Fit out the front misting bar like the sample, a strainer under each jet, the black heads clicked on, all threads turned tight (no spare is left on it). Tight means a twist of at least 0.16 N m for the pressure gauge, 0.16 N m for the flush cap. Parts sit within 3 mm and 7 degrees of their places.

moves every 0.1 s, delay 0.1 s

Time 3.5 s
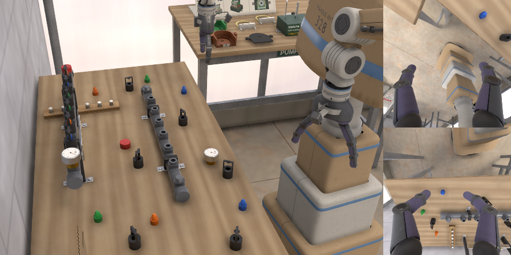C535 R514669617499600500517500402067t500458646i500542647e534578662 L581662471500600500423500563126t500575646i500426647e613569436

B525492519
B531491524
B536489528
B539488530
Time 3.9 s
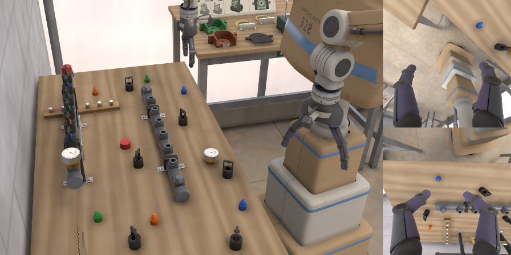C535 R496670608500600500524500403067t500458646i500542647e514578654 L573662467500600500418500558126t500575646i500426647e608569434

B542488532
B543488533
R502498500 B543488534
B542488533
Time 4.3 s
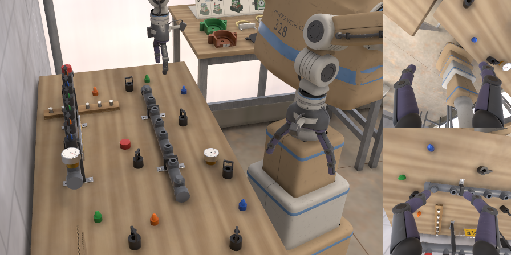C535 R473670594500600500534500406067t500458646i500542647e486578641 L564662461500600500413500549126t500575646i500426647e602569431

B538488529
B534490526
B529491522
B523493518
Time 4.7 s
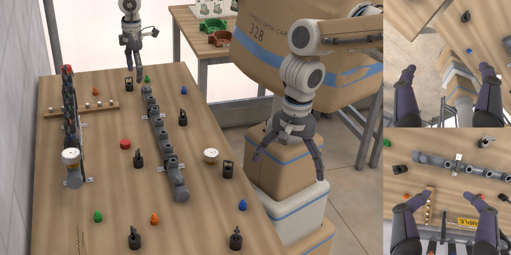C535 R455670580500600500541500409067t500458646i500542647e465578628 L556662455500600500409500542126t500575646i500426647e597568429

B515495512
B508497507
hold
hold
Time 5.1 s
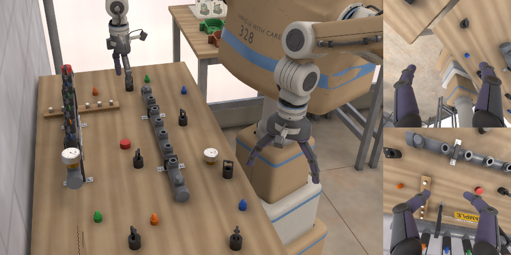C535 R450670576500600500543500410067t500458646i500542647e459578624 L554662453500600500408500540126t500575646i500426647e596568428

hold
hold
hold
hold
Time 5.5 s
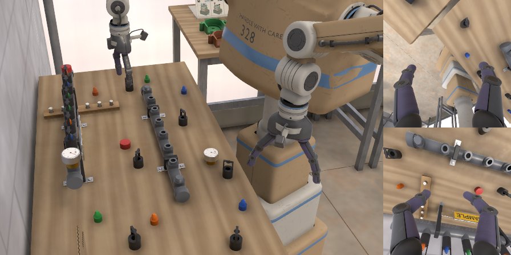C535 R450670576500600500543500410067t500458646i500542647e459578624 L554662453500600500408500540126t500575646i500426647e596569428

hold
hold
R494499507500502500500
R484499515500505500500
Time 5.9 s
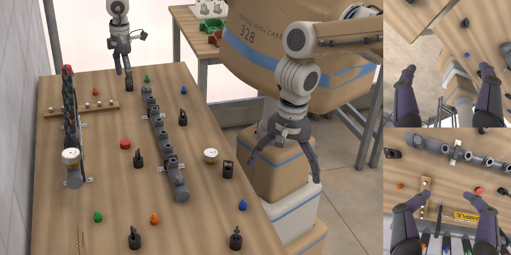C535 R449670577500600500542500409067t500458646i500542647e459578625 L554662453500600500408500540126t500575646i500426647e596569428

R472499525500508500500
R464503533500510500500
R465516532500510501500
R471530526501509501500
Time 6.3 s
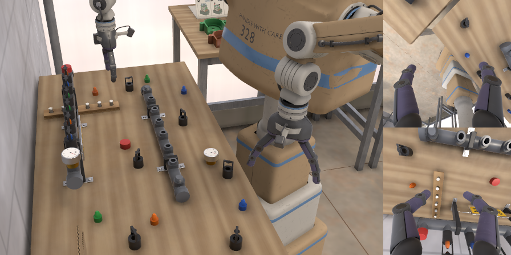C535 R435673589500600500530500405067t500458646i500542647e460583632 L554662453500600500408500540126t500575646i500426647e596569428

R483541516e493530499
R494545507500502501500e493535497
R500537502e495524496
R502525500e497518497
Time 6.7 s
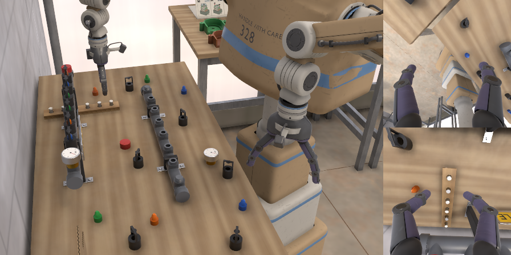C535 R430691593500600500525500403067t500458646i500542647e458594632 L554662453500600500408500540126t500575646i500426647e596568428

R502512499e498509498
Re499504498
hold
R502498500
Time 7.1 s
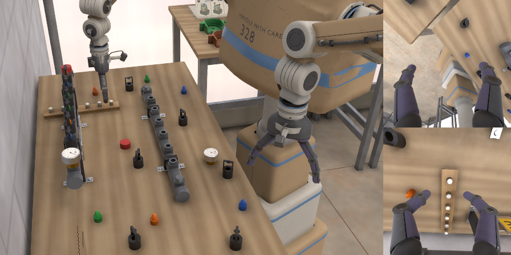C535 R430694593500600500525500403067t500458646i500542647e457597631 L554662453500600500408500540126t500575646i500426647e596568428

R502499500t500505500i500495500
R502504500
R502510499t500505500i500495500
R502515499500501500500t500505500i500495500
R503517500t500505500i500495500
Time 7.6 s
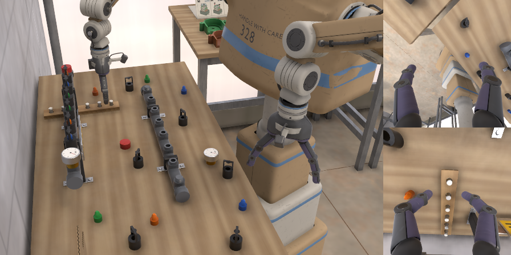C535 R431698593500600500525500403058t500462646i500537647e457599630 L554662453500600500408500540126t500575646i500426647e596568428

R502515500t500505500i500495500
R501511500t500505500i500495500
R501505500t500505500i500495500
Rt500506500i500495500
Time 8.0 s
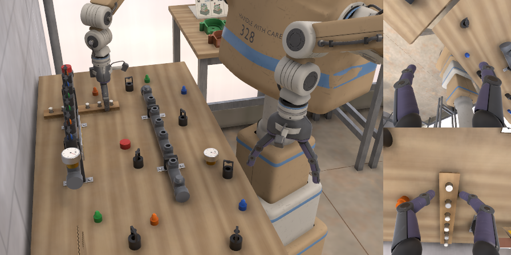C535 R431704593500600500524500403047t500468646i500532647e456602629 L554662453500600500408500540126t500575646i500426647e596568428

R502498500t500506500i500495500
Rt500506500i500495500
Rt500506500i500495500
R502498500t500504498i500494498
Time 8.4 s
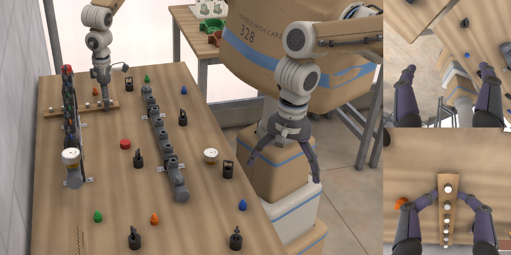C535 R431704593500600500524500403037t500474647i500528647e456602629 L554662453500600500408500540126t500575646i500426647e596568428

R509498502t500510496i500484495e501503504
R516498504t500515494i500475491e504504510
R523498506t500517494i500475491
R529499507
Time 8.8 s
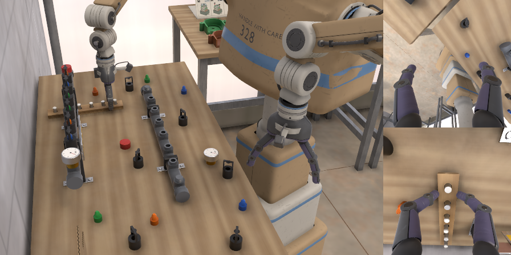C535 R437704594500600500524500403034t500475646i500526646e458603633 L554662453500600500408500540126t500575646i500426647e596568428

R531499507
R530498507
R524498506
R518498505
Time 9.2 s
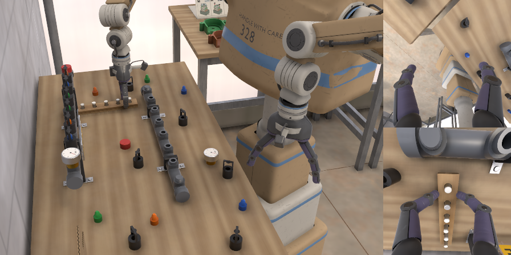C535 R448704597499600500524500403034t500476646i500526646e461603640 L554662453500600500408500540126t500575646i500426647e596568428

R511499503
hold
hold
hold
R501498500t500508498i500487497
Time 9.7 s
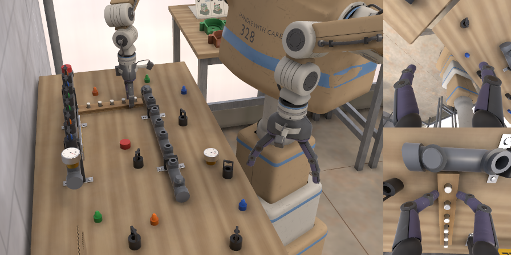C535 R451704598500600500524500403035t500475646i500526646e462604641 L554662453500600500408500540126t500575646i500426647e596568428

Rt500499500i500499500
Rt500498500i500502500
Rt500496500i500504500
Rt500493500i500507500
Rt500493500
Rt500495500i500503500
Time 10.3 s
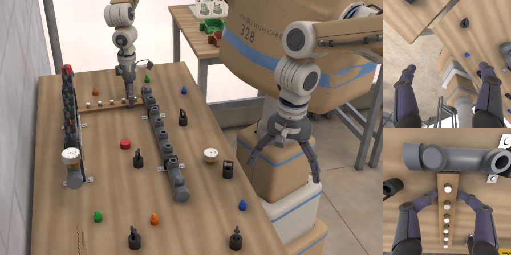C535 R451704598500600500524500403045t500469646i500531647e462603641 L554662453500600500408500540126t500575646i500426647e596568428

Rt500498500
R501494500
R501487500
R497478499
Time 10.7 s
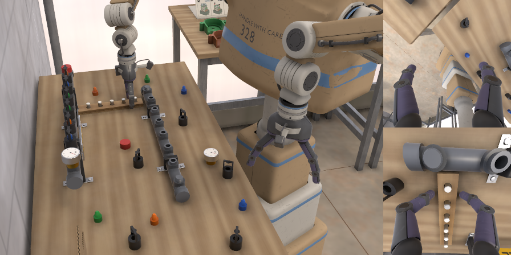C535 R451703598500600500524500403051t500466646i500533647e462603642 L554662453500600500408500540126t500575646i500426647e596568428

R489470497
R479472494
R468484491500499500500
R471497492
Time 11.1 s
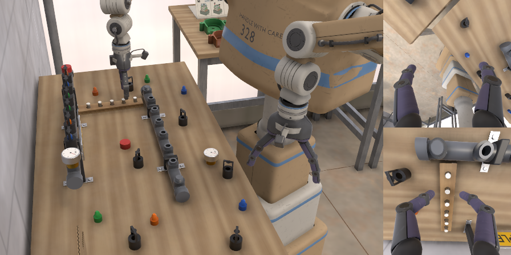C535 R444692596500600500525500403051t500466646i500533647e461599640 L554662453500600500408500540126t500575646i500426647e596568428

R482505496
R493507499
hold
hold
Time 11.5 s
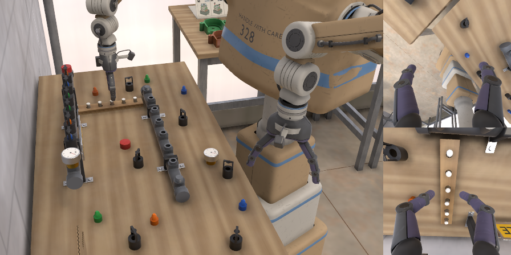C535 R436695595500600500525500403051t500466646i500533647e459600636 L554662453500600500408500540126t500575646i500426647e596568428

hold
hold
hold
R501504499t500505500i500495500e497499494 Le499502500
R501510499
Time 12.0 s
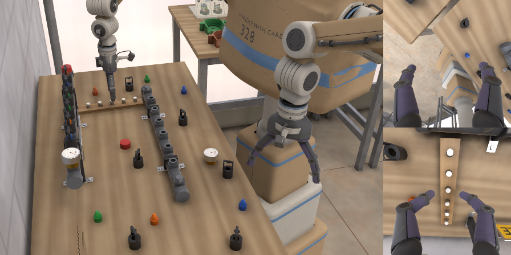C535 R436695594500600500525500403051t500466646i500533647e459600636 L554662453500600500408500540126t500575646i500426647e596569428

R501511499501500500500t500505500i500495500
R501510500t500505500i500495500
R502506500t500505500i500495500
R502501500t500505500i500495500
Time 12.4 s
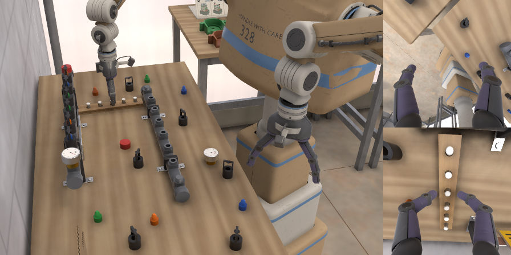C535 R436700594500600501525501403038t500473646i500527647e458601634 L554662453500600500408500540126t500575646i500426647e596569428

Rt500505500i500495500
Rt500505500i500495500
Rt500505500i500495500
Rt500505500i500495500
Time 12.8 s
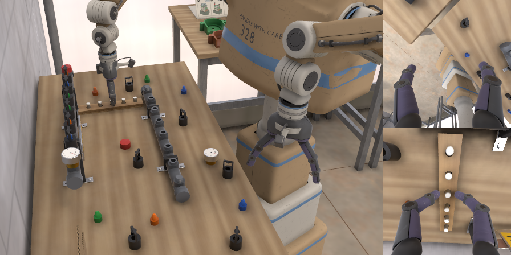C535 R436700594500600501525501403026t500479646i500522647e458602634 L554662453500600500408500540126t500575646i500426647e596569428

Rt500505500i500495500
Rt500505500i500495500
Rt500505500i500495500
Rt500505500i500495500
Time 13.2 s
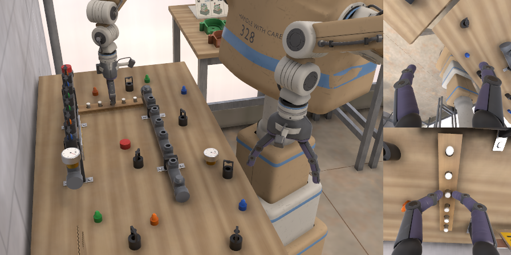C535 R436700594500600501525501403015t500485646i500516647e458602634 L554662453500600500408500540126t500575646i500426647e596569428

Rt500505500i500495500
R501497500t500505500i500495500
R501489500t500503499i500494498
R502479499500499500500t500506497i500489495
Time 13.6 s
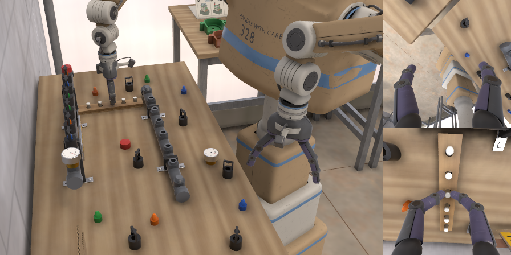C535 R436700594500600501525501403009t500489647i500514648e458601634 L554662453500600500408500540126t500575646i500426647e596569428

R507466495500496500500t500508495i500484492
R514459489500492500500t500509495
R526464477500483500500t500510495
R537476466500475500500e493481478
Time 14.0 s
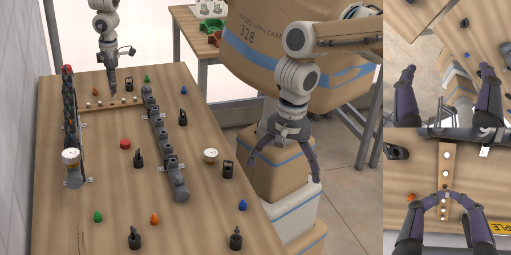C535 R440686591499600500534500406007t500488646i500511646e459596635 L554662453500600500408500540126t500575646i500426647e596569428

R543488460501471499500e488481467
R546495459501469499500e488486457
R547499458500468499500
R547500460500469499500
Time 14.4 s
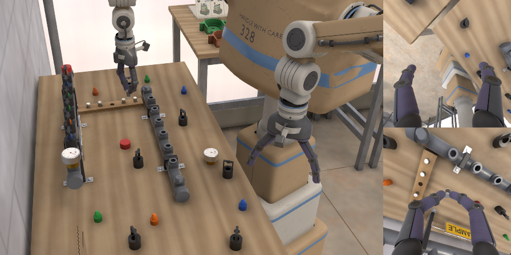C535 R458681574499600501571501430006t500488645i500511646e454589618 L554663453500600500408500540126t500575646i500426647e596569428

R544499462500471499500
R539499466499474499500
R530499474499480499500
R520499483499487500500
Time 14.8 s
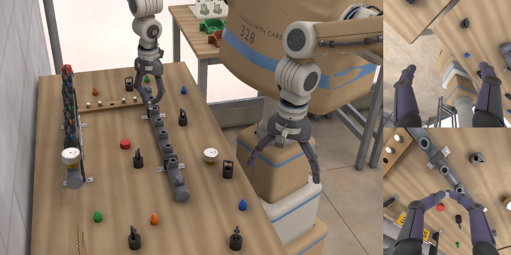C535 R475682558499600501593501464006t500488645i500511646e454588598 L554662453500600500408500540126t500575646i500426647e596569428

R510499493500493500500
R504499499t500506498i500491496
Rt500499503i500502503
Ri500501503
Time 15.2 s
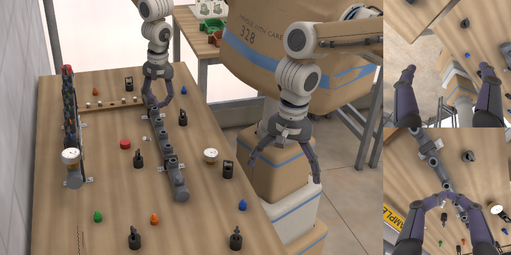C535 R479682554499600501596501473000t500493644i500506644e454588594 L555662453500600500408500540126t500575646i500426647e596569428

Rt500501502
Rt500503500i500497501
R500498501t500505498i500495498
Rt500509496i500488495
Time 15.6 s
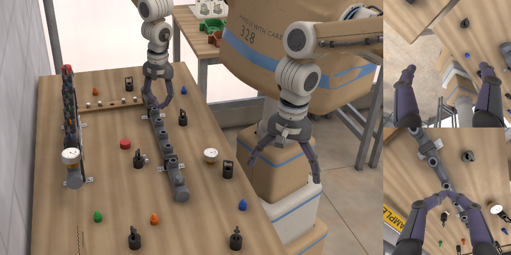C535 R479682554499600501596501473000t500493647i500508647e454588594 L554662453500600500408500540126t500575646i500426647e596569428

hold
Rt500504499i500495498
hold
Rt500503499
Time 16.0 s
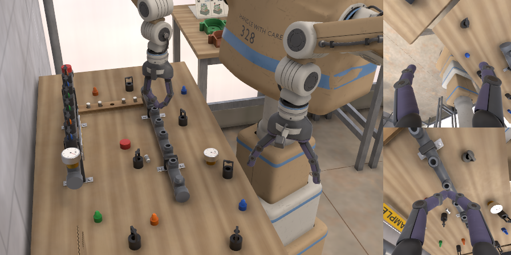C535 R479681554499600501596501472000t500494646i500507647e454588594 L554662453500600500408500540126t500575646i500426647e596569428

R501499500500501500500t500503498i500496498
R499499494500505500500t500496499i500502499
R497499486500511500500t500485500i500514500
R496499476500519500500t500478500i500521500
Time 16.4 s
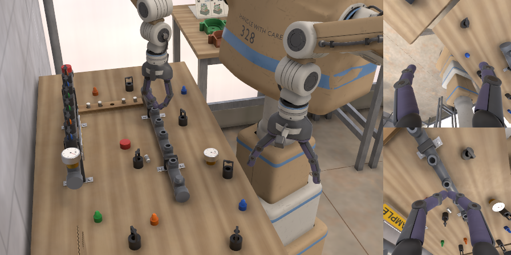C535 R478681551500600501594501465003t500490646i500509646e454588592 L554662453500600500408500540126t500575646i500426647e596569428

R494499468499526500500t500480500i500520500e507494475
R492498462499531500500t500489500e510493470
R491499460499532501500e511500468
R491505458499533500500i500501500
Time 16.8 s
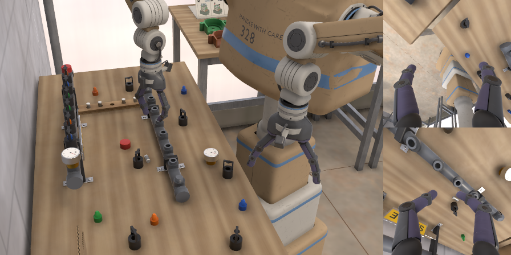C535 R474682536500600501570501429041t500471646i500528646e458587580 L554662453500600500408500540126t500575646i500426647e596569428

R491512460499531500500
R493523470499525500500
R495532479499518501500
R498529490499509501500
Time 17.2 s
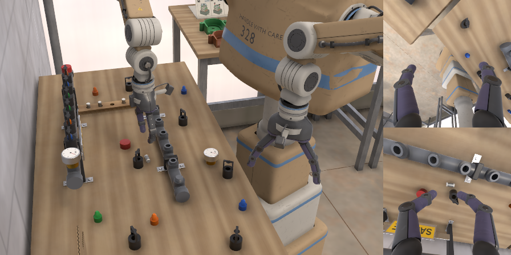C535 R471691521500600501538501408041t500471646i500528646e462596568 L555662453500600500408500540126t500575646i500426647e596569428

R500522497
R500511501
R500502502499500500500
R500499502
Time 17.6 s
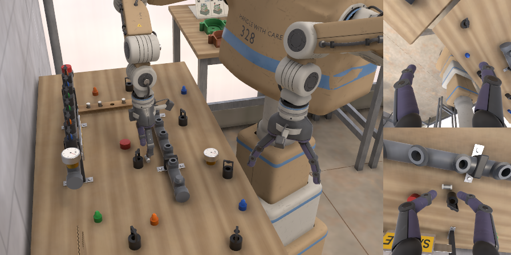C535 R471697520500600500536500407041t500471646i500528646e463601566 L555662453500600500408500540126t500575646i500426647e596569428

hold
R501500502
R501505502500496500500
R502510502500493500500
R502512502500494501500
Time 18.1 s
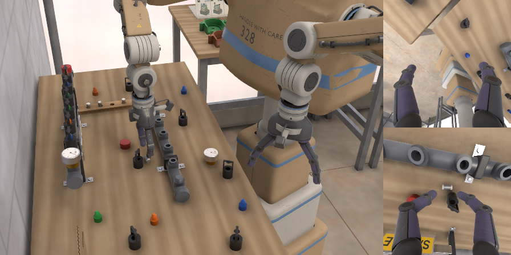C535 R471699520500600500539500408041t500471646i500528646e463602566 L555662453500600500408500540126t500575646i500426647e596569428

R501512502500496501500
R501511501
R500510501
R500506501
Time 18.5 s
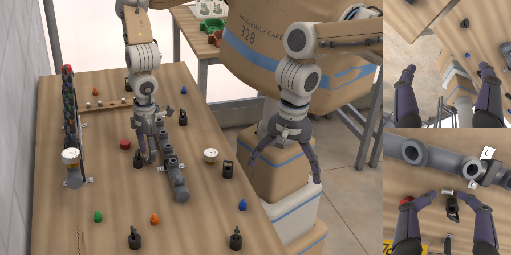C535 R471705520500600501544501410041t500471646i500528646e464606565 L555662453500600500408500540126t500575646i500426647e596569428

hold
Rt500501500
hold
Rt500506500i500496501
hold
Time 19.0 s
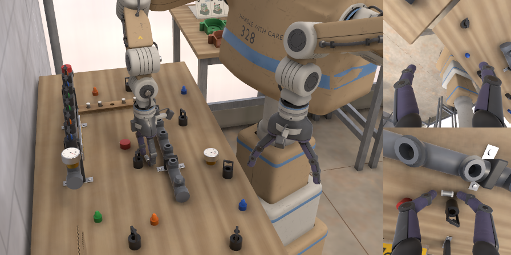C535 R471706520499600500544501410040t500471646i500528646e464606565 L555662453500600500408500540126t500575646i500426647e596569428

hold
R500500503t500506500i500495500
Rt500506500i500494500
R500500503500500500500t500506500
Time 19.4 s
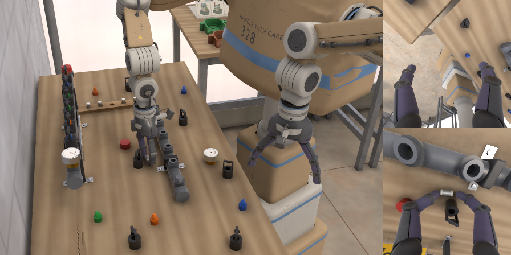C535 R471705520500600500544500410028t500479646i500524647e464606565 L555662453500600500408500540126t500575646i500426647e596569428

Rt500506500i500494500
Rt500506500i500494500
Rt500503499i500496499
Rt500506497i500489496
Rt500510495i500483493
